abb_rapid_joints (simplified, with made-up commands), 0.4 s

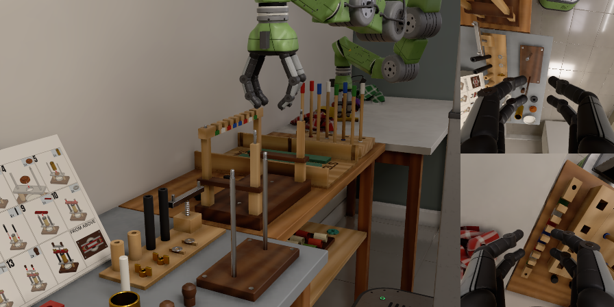R joints 32 6 8 92 128 136 -20, 411 -408 872, -2 0 -100, -44 90 0, 44, tips 19 -29 147, 18 30 147, -18 30 147, -18 -30 147. L joints 80 30 62 19 123 144 48, 179 740 1117, -1 0 -100, -100 -8 1, 34, tips 18 25 146, 18 -25 146, -18 -25 146, -18 25 146. Torso joints 810. Base. Camera -275 1704 1301, 48 -84 -26, -87 -49 -2
T_ROB_R: MoveAbsJ [32.2,6.1,7.8,92.1,128.2,135.9,-19.6], v10, fine, tool0;
T_ROB_R: g_MoveTo 43.6;
T_ROB_R: Set_thumb [18.6,-29.5,146.8];
T_ROB_R: Set_index [18.4,30.1,147.1];
T_ROB_R: Set_middle [-18.4,29.6,146.8];
T_ROB_R: Set_ring [-18.4,-29.9,146.8];
T_ROB_L: MoveAbsJ [79.6,30.5,61.8,18.7,122.9,143.8,47.9], v10, fine, tool0;
T_ROB_L: g_MoveTo 33.7;
T_ROB_L: Set_thumb [18.4,25.0,146.5];
T_ROB_L: Set_index [18.4,-24.7,146.4];
T_ROB_L: Set_middle [-18.4,-24.6,146.2];
T_ROB_L: Set_ring [-18.4,25.2,146.1];
Set_torso [810.0];
Set_base [0.0,0.0,0.0];

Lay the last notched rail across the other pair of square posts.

T_ROB_R: MoveAbsJ [30.8,6.4,8.6,90.1,129.7,133.4,-34.6], v30, fine, tool0;
T_ROB_R: g_MoveTo 41.5;
T_ROB_R: Set_thumb [18.6,-29.3,146.8];
T_ROB_R: Set_index [18.4,29.2,147.0];
T_ROB_R: Set_middle [-18.4,29.3,146.8];
T_ROB_R: Set_ring [-18.4,-29.1,146.8];
T_ROB_L: g_MoveTo 33.8;
T_ROB_L: Set_thumb [18.4,24.7,145.9];
T_ROB_L: Set_index [18.4,-24.9,146.6];
T_ROB_L: Set_middle [-18.4,-24.8,146.3];
T_ROB_L: Set_ring [-18.4,25.5,146.1];
